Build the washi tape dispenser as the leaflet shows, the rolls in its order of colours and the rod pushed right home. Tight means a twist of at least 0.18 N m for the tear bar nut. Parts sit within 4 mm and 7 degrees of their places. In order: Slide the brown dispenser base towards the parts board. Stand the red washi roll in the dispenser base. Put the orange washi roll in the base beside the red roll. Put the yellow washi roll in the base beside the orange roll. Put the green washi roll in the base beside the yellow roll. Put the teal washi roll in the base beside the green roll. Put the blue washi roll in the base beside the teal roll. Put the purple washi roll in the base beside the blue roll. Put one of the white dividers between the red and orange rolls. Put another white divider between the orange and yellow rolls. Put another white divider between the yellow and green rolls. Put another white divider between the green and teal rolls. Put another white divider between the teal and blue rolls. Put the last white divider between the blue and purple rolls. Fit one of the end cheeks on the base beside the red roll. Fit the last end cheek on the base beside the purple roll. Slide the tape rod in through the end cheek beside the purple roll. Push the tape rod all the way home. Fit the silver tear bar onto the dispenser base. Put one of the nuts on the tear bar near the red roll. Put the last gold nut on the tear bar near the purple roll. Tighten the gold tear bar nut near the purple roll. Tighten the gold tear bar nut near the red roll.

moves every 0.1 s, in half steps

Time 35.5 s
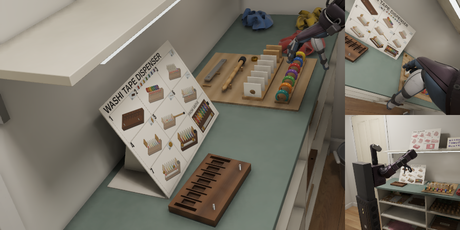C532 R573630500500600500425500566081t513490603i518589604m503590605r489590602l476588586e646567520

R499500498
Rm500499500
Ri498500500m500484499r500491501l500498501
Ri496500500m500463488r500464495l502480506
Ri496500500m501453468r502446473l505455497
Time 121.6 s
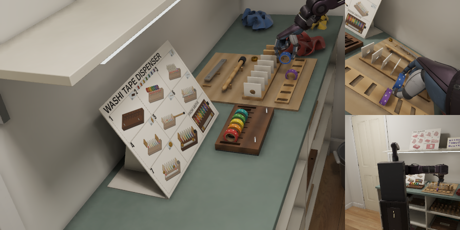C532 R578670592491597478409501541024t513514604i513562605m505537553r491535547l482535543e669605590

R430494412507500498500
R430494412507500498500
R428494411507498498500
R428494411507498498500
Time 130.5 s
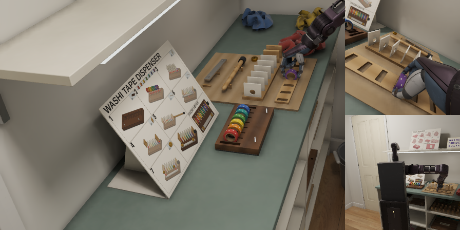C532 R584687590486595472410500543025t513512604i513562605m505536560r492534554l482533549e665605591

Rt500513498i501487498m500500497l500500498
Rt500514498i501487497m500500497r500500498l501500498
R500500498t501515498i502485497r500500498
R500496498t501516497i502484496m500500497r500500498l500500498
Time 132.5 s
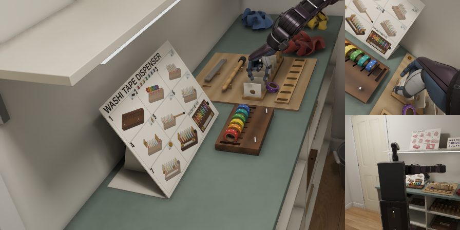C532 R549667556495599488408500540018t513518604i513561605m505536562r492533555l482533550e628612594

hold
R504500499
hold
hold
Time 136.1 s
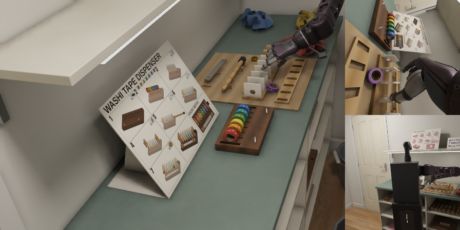C532 R565671580452577542419478446041t513503605i513575605m505536562r492533555l482533550e642618625

R505508489536462513500
R504508491536462513500
R504510491534462511500
R502510490532464510500e510496502
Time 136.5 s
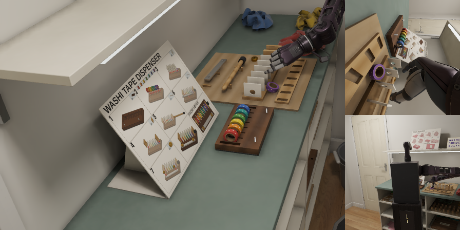C532 R566672578435562544437487424041t513503605i513575605m505536562r492533555l482533550e645619626

R503518488525474508500e496500499
R502528484515484506500
R500532485508492502500
R501532490
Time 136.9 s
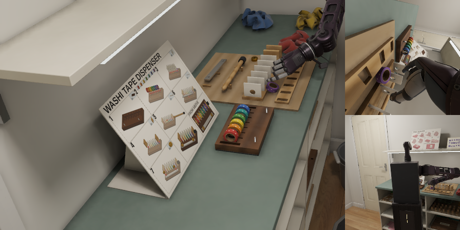C532 R566678575426553542449496414041t513503605i513575605m505536562r492533555l482533550e643620625

R501520496
hold
hold
hold
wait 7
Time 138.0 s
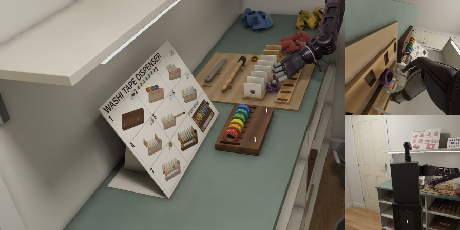C532 R566680575426553542449496414041t513503605i513575605m505536562r492533555l482533550e642622625

R499514498
R499530498
R497538497501500502500
R497536495
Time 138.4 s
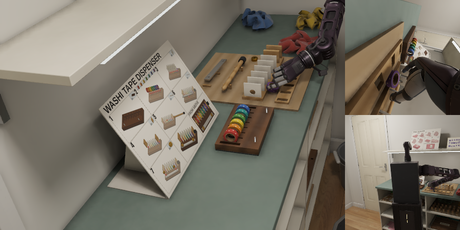C532 R565685575426552542449496414041t513503605i513575605m505536562r492533555l482533550e640625624

R499522496
hold
hold
hold
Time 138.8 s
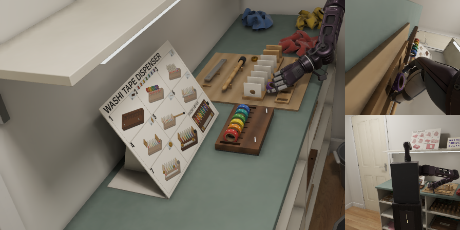C532 R565688575425552542449496414041t513503605i513575605m505536562r492533555l482533550e639626623

R500500498t500511500i500487500
R500502498
Rt500510500i500488500
Rt500508500
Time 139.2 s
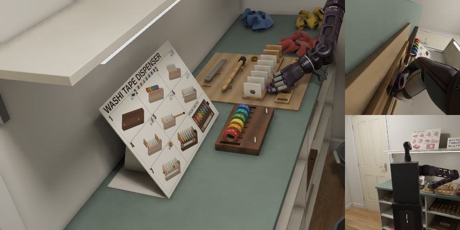C532 R565688575425552542449496414025t512512605i512564606m505536562r492533555l482533550e639627623

Rt500501500
Rt501506499i501491498m500500498r500501498l500500498
Rt501512498i502485497m500500497r500500497
hold
Rt501516497i502485497m500500497r500500498l500500498
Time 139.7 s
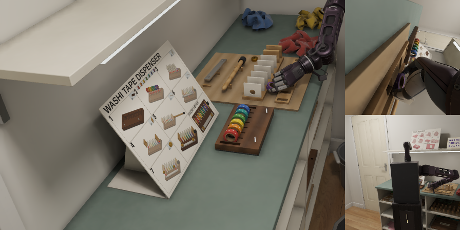C532 R565688575425552542449496414024t513512605i513561605m505537560r492533553l482533548e639627623

Rr500500498
Ri501485497m500500497r500500498l501500498
Rr500500498l501501498
R500496498
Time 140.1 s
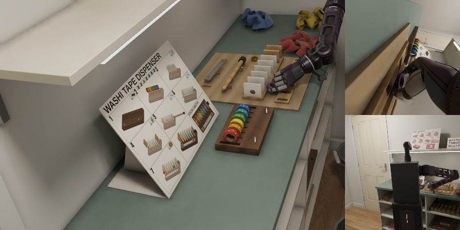C532 R565688575425552542449496414024t513513604i513562605m505537556r492533550l483533546e639627623

R500490498m500500498r500500498l500500498
R500482498
R500476498498502500500
R499482496492504498500i502484496m500501498r499501499l500501499
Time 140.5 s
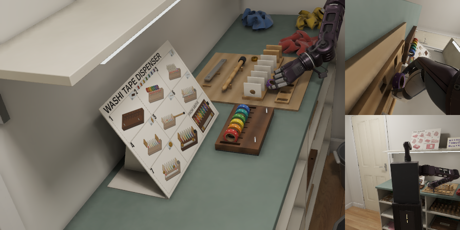C532 R565685575426552542448495415024t513513604i512562605m506537555r492533549l482533544e640625623

R500492492485508494500
R501494488473516491500
R500492484462524488500
R501492482456528487500r500501499l500501499
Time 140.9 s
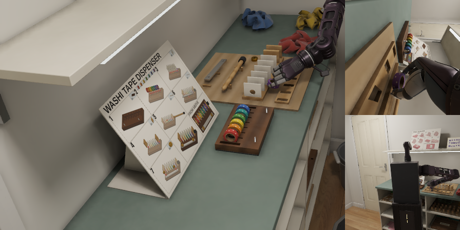C532 R566684573434565539438483423024t513513604i512561605m506538553r491534548l482534543e640625623

R501492482455528484500e492498498
R501492482455526484500e492496498
R501492482454528486500e496498501
R502494484454528486500e498500500
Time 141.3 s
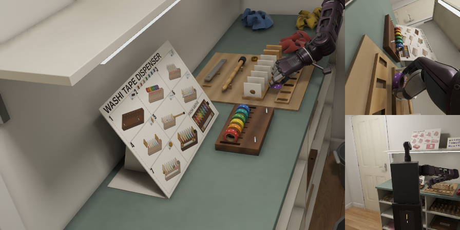C532 R566683569450583525421468447024t513513604i512561605m506538553r492535547l482535542e638625623

R502494484455528484500
R502494484455528484500
R502494484454526486500
R502494484454526486500
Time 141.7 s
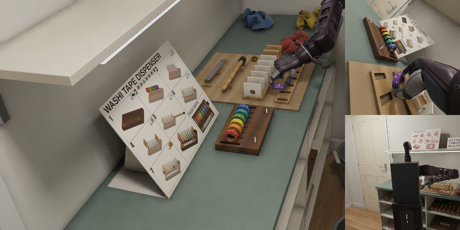C532 R567682565463593503410464477024t513513604i512561605m506538553r492535547l482535542e638625623

R502496484455528484500
R502496484455528484500
R502496486454528486500
R504496485454528486500
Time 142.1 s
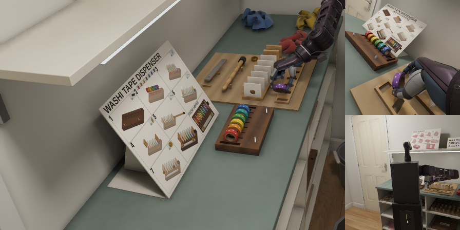C532 R568681561471593477404473508024t513513604i512561605m506538553r492535547l482535542e639626623

R504496485454528486500
R504498485455528484500
R503498486456526485500e504498501
R503498488464520489500e504498501
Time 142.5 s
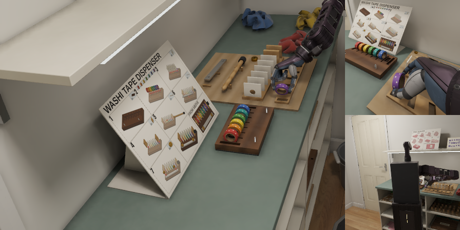C532 R569680557474584452407491535024t513513604i512561605m506538553r492535547l482535542e640627623

R501502494473516493500e506500501
R501510494486508497500
R501516494
hold
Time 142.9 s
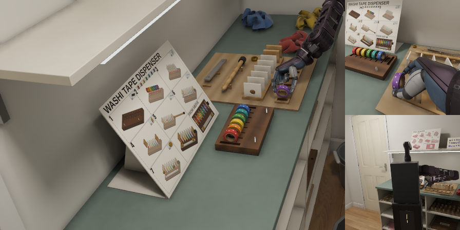C532 R569682556473578444409499542024t513513604i512561605m506538553r492535547l482535542e640628623

hold
R500500498
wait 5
R498504500500502498500
R497508503
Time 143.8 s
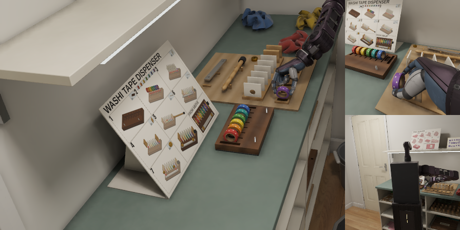C532 R569683556473578444409499542024t513513604i512561605m506538553r492535547l482535542e640628622

R496508499500502498500
R497508495t499516498r500501500
R498508493
R499508496495500503500
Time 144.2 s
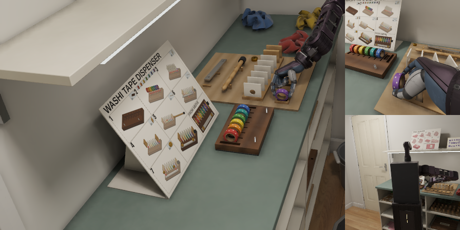C532 R568685556473579444410500543025t511513605i512561605m506538553r492536547l482535542e639630622

R500508500485500509500t502516497
R503508505476500512500
R504510507474500512500
R507510506477500511500
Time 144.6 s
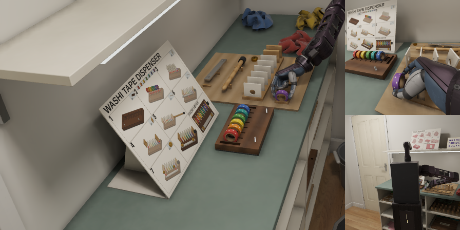C532 R568687556468567433410500543024t512513604i512561605m506538553r492536547l482535542e644632622

R503506503486500507500
hold
hold
Rt501512499i502489498
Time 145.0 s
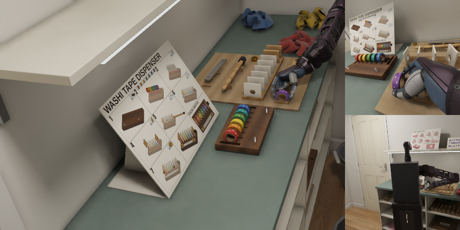C532 R569687557466562429410500543024t512513604i512561605m506538553r492536547l482535542e646633622

R500498498t500504500i500496500
Rt500499500i500501500
Rt500497500i500503500
R499498498505500497500t500495500i500505500
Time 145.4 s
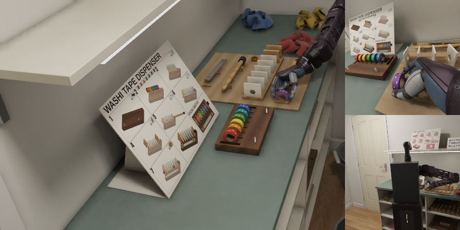C532 R569687557466562429410500543028t512511605i512563605m506538553r492536547l482535542e646633622

R499496496512500495500t500493500i500510500m500499504r500500503l500499503
R500494494521500489500t500496500i500508500m500499506r500499503l500499502
R498494493533500486500t500499500i500504500m500499506r500498506l501498505
R498494493538500481500m500500505r500499503l500499502
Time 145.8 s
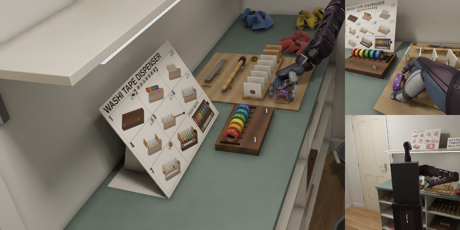C532 R569686557471574440410500543036t512505605i512572605m506536558r492535551l482534545e641631622

R500494494540500479500m500500504r500500503l501498503
R500494492540498479500r500500502l500499502e446492486
R500496492537498483500e444494484
R500496494528500487500r500500502l500500501
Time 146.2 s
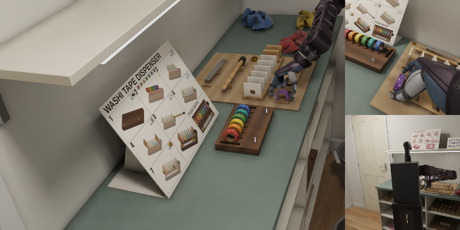C532 R569686556483592464410500543036t512506605i512572605m505536562r492534554l482532549e630629619

R499498496517500492500l500500501
R500498498507500496500r500500501
R500498498502500499500
hold
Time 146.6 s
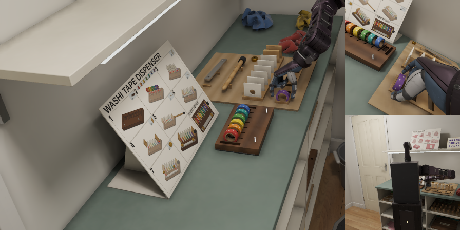C532 R569686556487595471410501543036t512506605i512572605m505536562r492534555l482532549e627629618

hold
hold
R500500498
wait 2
R500502498t500511500i500489500
R502504499
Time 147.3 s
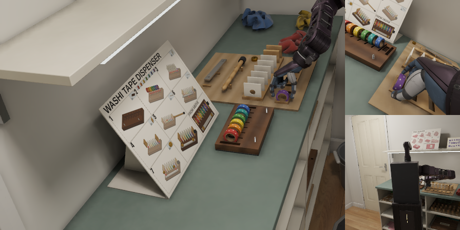C532 R569686556487595471410501543028t512511605i512566606m505536562r492534555l482532549e627630618

R502502499501500502500t500506500i500494500
Rt501504499i501496499
R500500498500500500500t501509498i501490498m500500498r500500498l501501499
Rt501514497i502486497m500500497l501501498
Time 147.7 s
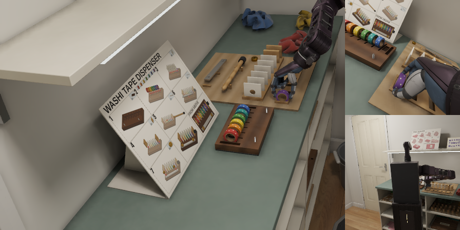C532 R569686556486595471410500543024t513514604i513563605m506536561r492534554l482533549e627630618

Rr500500497
Rt501516497i502484497m500500497l500500498
Rm500500497r500500498l500500498
Rr500500498
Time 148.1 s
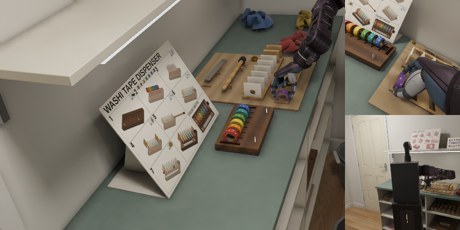C532 R569686556486595471410500543023t513514604i513563605m506536557r492534552l482533546e627630618

R500496498m500500497r500500498l500500498
R500490498
R500482498m500500498r500500498l500501498
R500474498
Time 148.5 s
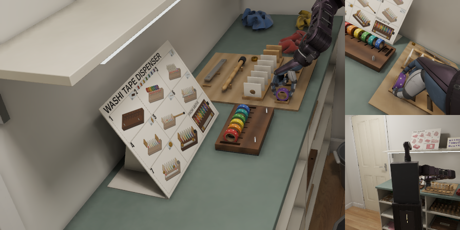C532 R569684556486595471410500543023t513514604i513563605m506536555r492534549l482534544e627629618

R495470497m500501498r500501498
R487472493
R471478484507498498500
R454488478512498495500
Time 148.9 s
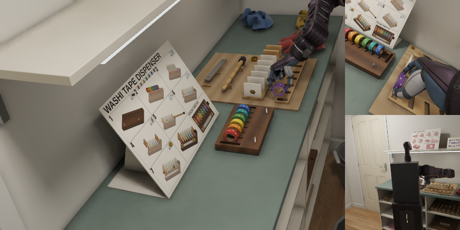C532 R566679555487595473409500542024t513514604i513563605m506537553r492535548l482534544e623627617

R430492468514498493500r499501499l500501499e420484457
R412492459517496492500e400464439
R404492457520496493500e397446428
R406492457520498493500e406438422
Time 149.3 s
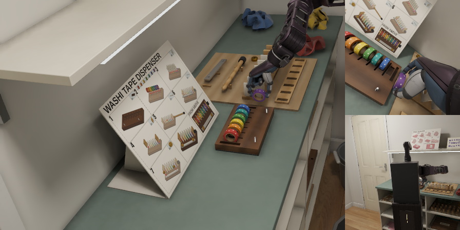C532 R546677547494599487408500540024t513514604i513563605m506537553r491536547l482535543e603621605

R426492467516498494500e431450431
R448494476511498497500e456464447
R472506487e477480469
R489514495502500500500e489494485
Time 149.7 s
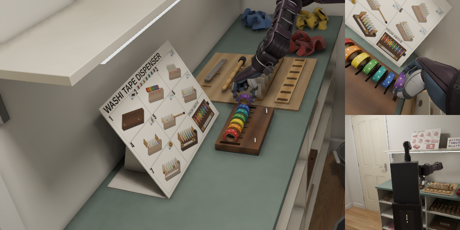C532 R536678543497600493408500539024t513514604i513563605m506537553r491536547l482535543e592612593

R499512498e495498495
hold
hold
hold
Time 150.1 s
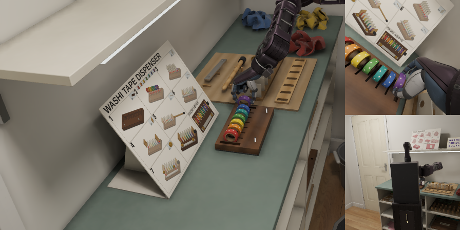C532 R536679543497600493408500539024t513514604i513563605m506537553r491536547l482535543e592612592

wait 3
R503500497
hold
hold
R502498499t502515498i501485497
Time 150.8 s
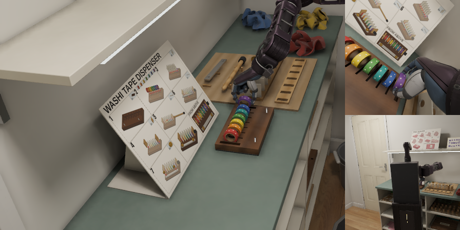C532 R536679542497600493408500539024t513514604i513563605m506537553r491536547l482535543e592612592

hold
hold
hold
hold
hold
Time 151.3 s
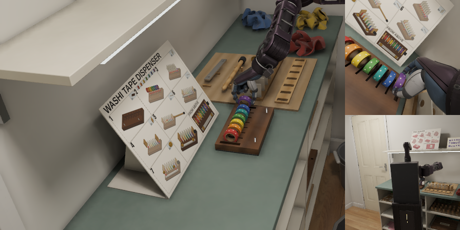C532 R536679542497600493408500539024t513514605i513563605m506537553r491536547l482535543e592612592

R502506500495500503500
R503514503491500504500
R504514501493500502500
R501508496
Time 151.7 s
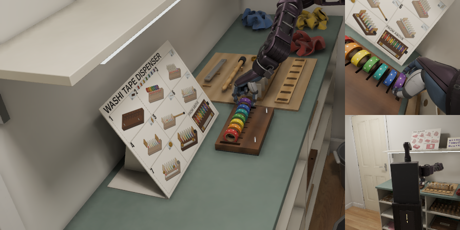C532 R536682543495599489408500539024t513514605i513563605m506537553r491536547l482535543e593614594

R500506494498500501500
R500506494493500502500
R502506500484500506500
R506508508477500511500
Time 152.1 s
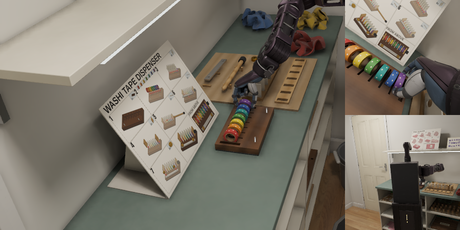C532 R536682542492598481408500539024t513514605i512563605m506537553r491536547l482535543e595616595

R506512510474500512500
R504514507477500511500t500515497
R503512503486500507500
hold
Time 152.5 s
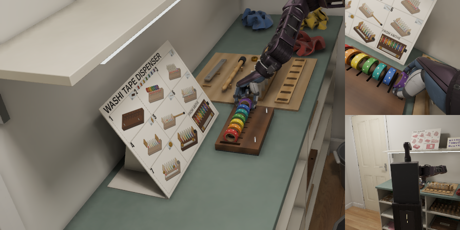C532 R536684544485593468408499539023t513515604i513562605m506537553r491536547l482535543e601621602

hold
hold
R502498499500498498500
R502496500
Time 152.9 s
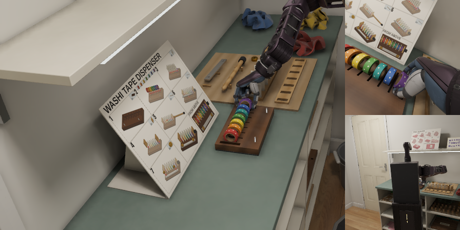C532 R537684544486594467408500538022t513515604i513562605m506537553r491536547l482535543e601621602

hold
R502498500
R501500502
R503500503502500499500
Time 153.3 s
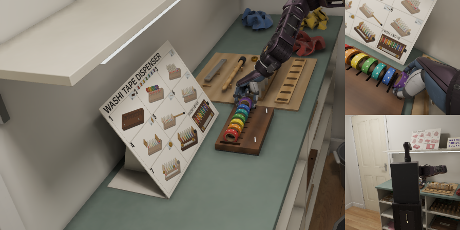C532 R537684545487594468408500538022t513515604i513562605m506537553r491536547l482535543e601620602

R502500500504500499500
R501500496507500498500
R500502494514500495500e482488481
R498504491521500491500
